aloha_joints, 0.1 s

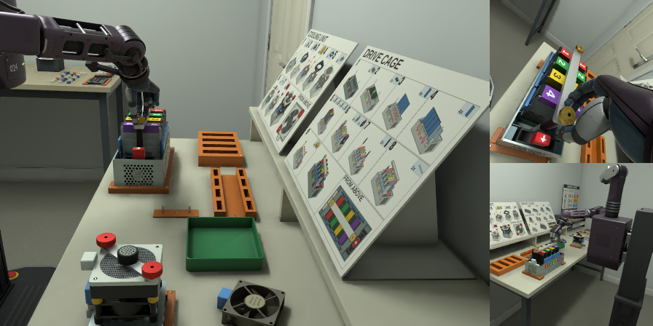R joints 104 63 -108 105 120 -55 -46, 454 -187 178, -1 -1 -100, 23 97 -1, 30, tips 12 17 104, 20 61 105, 6 60 106, -9 34 55, -18 33 50. Torso joints 648. Base. Camera 585 -1165 458, 12 92 -37, 99 -11 6
[1.810, 1.106, -1.889, 1.834, 2.092, -0.964, -0.801, 0.38, 0.012, 0.017, 0.104, 0.020, 0.061, 0.105, 0.006, 0.060, 0.106, -0.009, 0.034, 0.055, -0.018, 0.033, 0.050, 0.648, 0.000, 0.000, 0.000]

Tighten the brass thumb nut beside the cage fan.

[1.713, 0.977, -1.786, 1.616, 2.270, -1.280, -1.327, 0.27, 0.012, 0.021, 0.104, 0.020, 0.056, 0.105, 0.006, 0.054, 0.106, -0.009, 0.034, 0.055, -0.017, 0.033, 0.049, 0.648, 0.000, 0.000, 0.000]
